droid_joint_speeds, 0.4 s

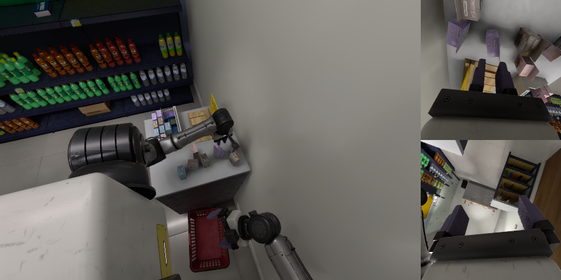R joints 58 12 -101 105 102 -68 64, 210 72 241, -71 19 -68, 18 -88 -44, 94. L joints -9 26 15 108 28 -104 -86, 339 449 166, 0 0 -100, -99 -15 0, 22. Torso joints 622. Base. Head 74 60. Camera 178 64 895, 13 48 -87, 96 -27 0

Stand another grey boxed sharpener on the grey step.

[0.00, 0.00, 0.00, 0.00, 0.00, 0.00, 0.00, 0.00, 0.40, -0.20, -0.35, -0.32, -0.27, 0.05, 0.22, 0.77, -0.001, 0.000, 0.000, 0.000, 0.00, 0.00]
